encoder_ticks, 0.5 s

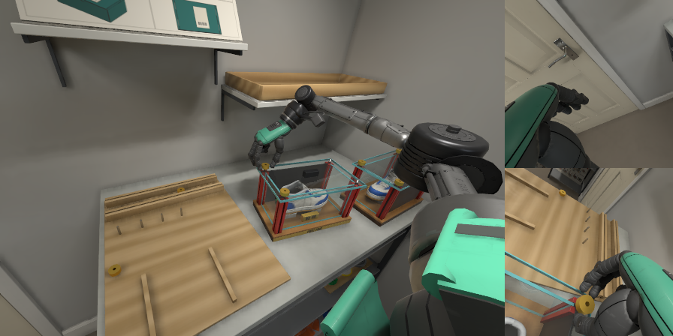R joints 112 76 -104 66 129 -82 -75, 496 -480 177, 0 0 -100, 45 89 0, 28, tips 15 26 124, 24 68 126, 6 68 125, -10 40 66, -21 39 60. L joints 90 67 -39 116 79 -105 40, 444 286 371, 0 1 -100, -100 0 0, 96, tips 15 12 123, 21 -106 124, 4 -106 125, -13 -107 122, -28 -104 102. Torso joints 242. Base. Head -42 26. Camera 125 -61 497, 61 -60 -52, -66 -75 8
3324,2909,865,2803,3515,1119,1194,28,15,26,124,24,68,126,6,68,125,-10,40,66,-21,39,60,3069,2814,1607,3372,2950,854,2505,96,15,12,123,21,-106,124,4,-106,125,-13,-107,122,-28,-104,102,242,0,0,2048,1573,2342

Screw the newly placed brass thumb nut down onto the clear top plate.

3325,2908,865,2807,3506,1124,1201,17,15,31,124,24,62,126,6,64,125,-10,40,65,-21,39,60,3069,2814,1607,3371,2950,854,2505,96,15,12,123,21,-106,124,4,-106,125,-13,-107,122,-28,-104,102,242,0,0,2048,1574,2342
